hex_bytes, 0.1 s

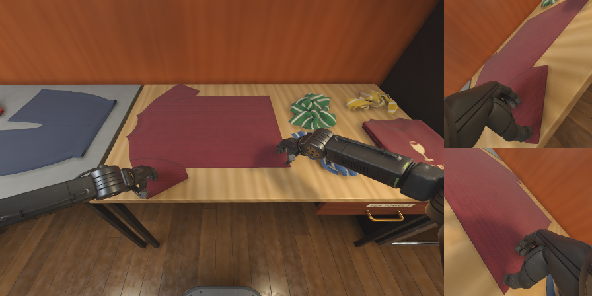R 246 578 459, -1 100 0, -30 0 95, 44, tips 13 11 105, 18 68 105, 4 67 105, -10 68 102, -23 69 92. L -250 577 331, 0 100 0, -20 0 -98, 44, tips 13 -11 105, 18 -68 105, 4 -68 105, -10 -69 102, -23 -70 92. Base. Head 0 49. Camera 1381, 0 75 66, 100 0 0

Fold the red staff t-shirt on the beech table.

80080081280080080075080080080080080080080080080080080080080080080080080080D800800800727800800800800800800800800800800800800800800800800800800800800
